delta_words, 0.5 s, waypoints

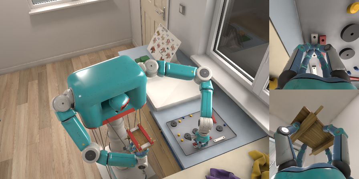R -33 900 591, 0 -100 1, 48 -1 -88, 93, tips 0 -53 123, 39 0 123, 0 53 123, -41 0 124. L 339 1178 728, 1 100 0, -88 1 48, 6, tips 0 10 123, 9 0 123, 0 -10 123, -11 0 123. Base. Camera 1203, -4 68 73, 100 6 0

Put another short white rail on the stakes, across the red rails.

R near 1 tipaway 0 close 15t500541491i451504470m500445479r550504471 L left 14 up 22 near 2 tipaway 0 open 33t500516500i516500500m500484500r485500500 B500500500
